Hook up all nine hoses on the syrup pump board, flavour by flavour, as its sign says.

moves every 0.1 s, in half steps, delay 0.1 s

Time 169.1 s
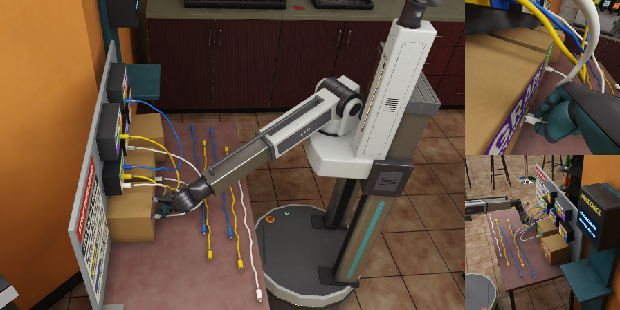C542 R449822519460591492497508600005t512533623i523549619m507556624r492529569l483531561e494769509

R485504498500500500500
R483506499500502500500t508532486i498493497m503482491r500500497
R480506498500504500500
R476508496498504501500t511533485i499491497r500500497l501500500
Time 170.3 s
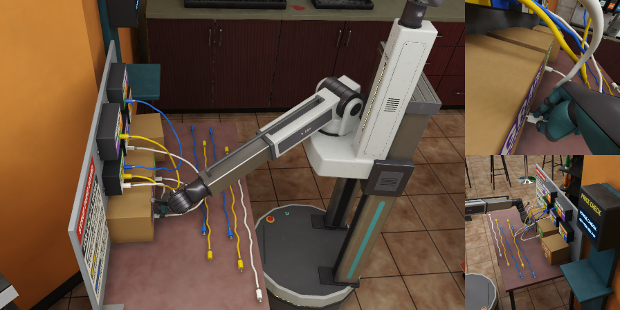C542 R448822519460592494501508600003t509537622i524550620m504560626r492529565l483531558e490769507

R485508498t506499499i501512503m502503498r499501506l500501507
R487508498t506492499i502515503m501508498r500500507l500501510
R491504501t507491499i501515502m501506497r500500506
R502502503t504492500i500513501m502503497r500500505l500501506
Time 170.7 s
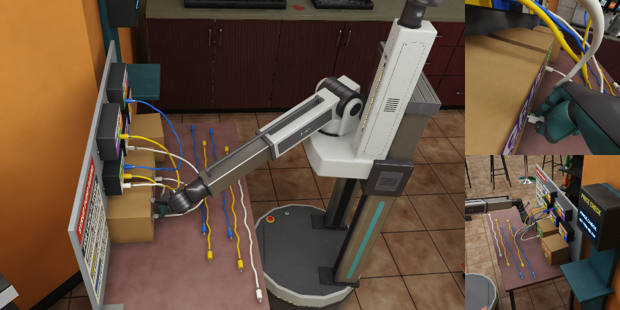C542 R446823518459591493500508600016t514533622i524561623m505566625r492530573l482531565e490770507

R509496504t501497500i500506500m502501497r500501503l500501502
R509496504500498500500t499500500m502500499l500501502
R507500500501492497500m500499500r500501501l500501502
R506504499500488496500t499501500i500499500m500499501r499501501
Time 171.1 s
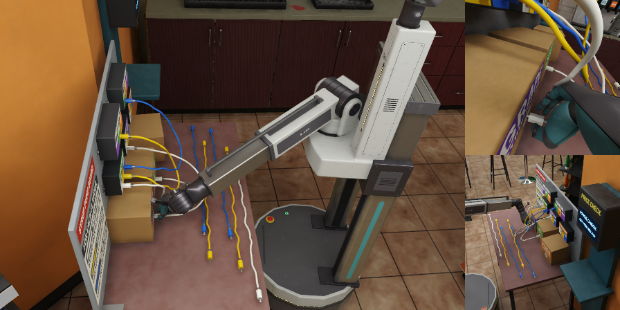C542 R448823519459591492499508600025t515528622i524569623m507567622r492530577l482532569e493769508

R504506500500486496500
R503504501502488496500i499498500l501500501
R501502502501492497500
Ri500498500
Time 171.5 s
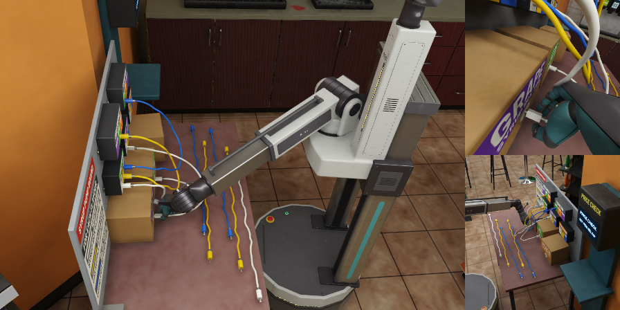C542 R449824518463592489490507599024t515529622i524568623m507566622r491531578l481532571e495770510

hold
hold
Rt500503500i500497500m499498500
Rt500504501i500495500m500496501
Rt500504500
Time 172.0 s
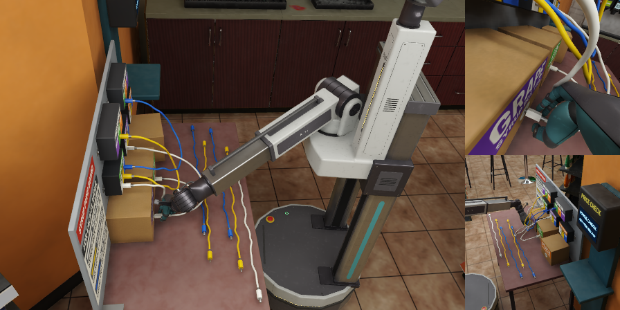C542 R449824518463592489489508599022t515529622i524566623m507566622r491531578l482532571e495770510

Rt500504500i500499500m500496500
Rt500505500m500494500
Ri500501500m500494500
Rt500501500i500498500m500499500
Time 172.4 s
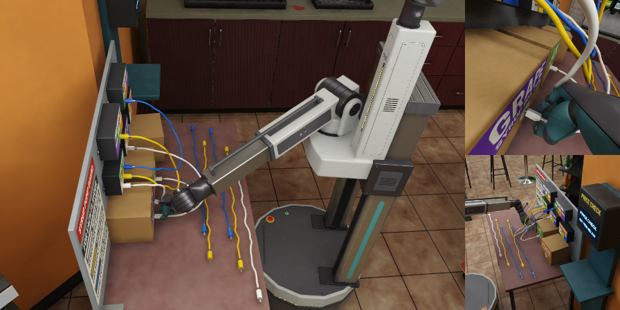C542 R449824518463592489489508599014t515534622i524564623m507560624r491531578l482532571e495770510

Rt501509497i499493499m499495498r500500498l501500499
Rt502515494i499489498m499491496r500499496l502499496
hold
Rr500499496l502499496
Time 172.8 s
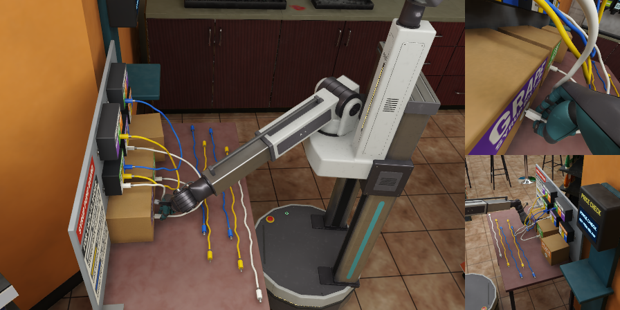C542 R449824518463592489489508599011t515534622i524561623m506559623r491531576l482531567e495770510

Rt502516494i498491498m500492496r500499496l502499496
Rt502518493i498490498m500491496r500499496l501499496
Rt502519492i498489497m499490495r500499496l501500496
Rr500499496l501500496
